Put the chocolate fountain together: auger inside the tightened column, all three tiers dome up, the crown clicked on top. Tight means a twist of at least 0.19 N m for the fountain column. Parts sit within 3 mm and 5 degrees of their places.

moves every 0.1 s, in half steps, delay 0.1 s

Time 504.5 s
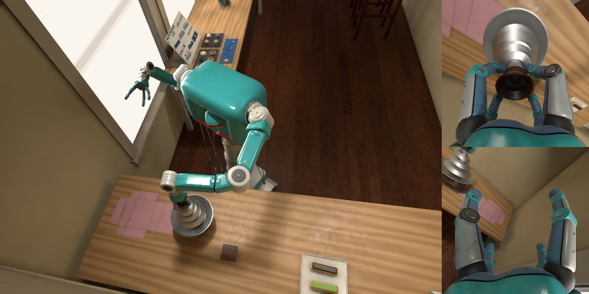C555 R339751520482517403402501519126t500427623i572500623m500572623r428500623e387800592 L405790374499600498541503591050t500531623i531500623m500468623r469500623e478742374

L502472500t500515500i516500500r485500500
L504452500498500502500m500492500
L524446501492496508500
L548450499487492515500
L568464496483490521500r499500500
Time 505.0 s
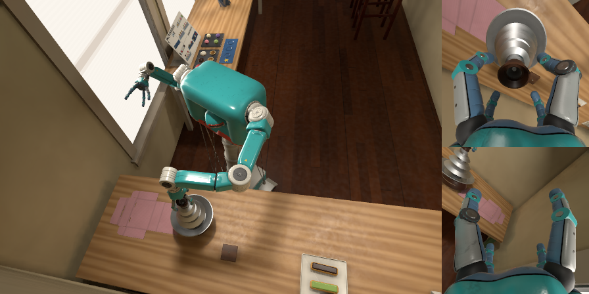C555 R339751520482517403402501519126t500427623i572500623m500572623r428500623e387800592 L407782374497600495540506592092t500553623i552500623m500448623r448500623e481738373

L582478494479488527500
L586490495478488529500
L586498497480488529500
L584510496480488529500
L580518496480488529500
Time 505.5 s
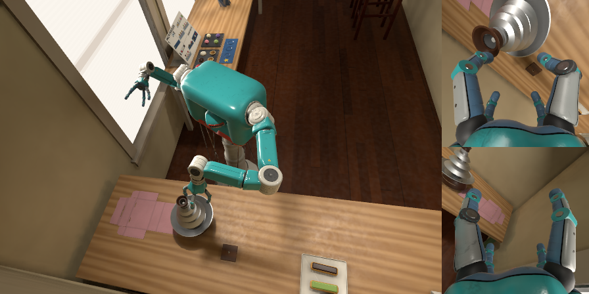C555 R339751520482517403402501518126t500427623i572500623m500572623r428500623e387800592 L428777372474593475525532592092t500553623i553500623m500447623r447500623e512737368

L564526497485492525500
L544528500489494519500
L522518501493496510500
hold
L500498500500500500500
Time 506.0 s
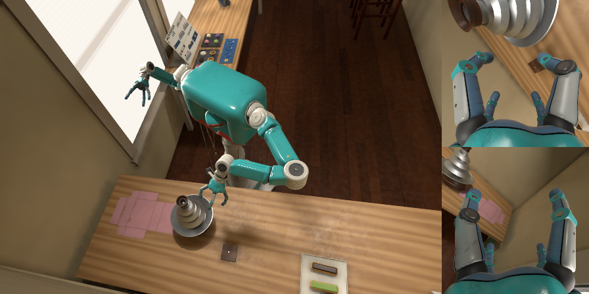C555 R339751520482517403402501519126t500427623i572500623m500572623r428500623e387800592 L442784371458582461510547588092t500553623i553500623m500447623r447500623e534738373

hold
hold
L500496500
hold
hold
